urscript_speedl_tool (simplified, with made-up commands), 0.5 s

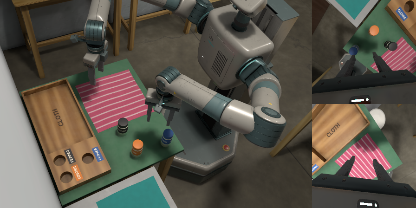R -121 1069 877, 0 100 0, 32 0 95, 72. L 148 1057 663, 1 100 0, -98 1 19, 69. Camera 1212, 11 81 57, 99 -13 0

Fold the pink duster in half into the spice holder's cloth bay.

right: speedl(in_tool([0.011, 0.083, 0.042, 0.01, 0.00, 0.68]), a=5)
right: rq_move(138)
left: speedl(in_tool([-0.085, 0.156, 0.028, -0.01, 0.00, -0.71]), a=5)
left: rq_move(146)
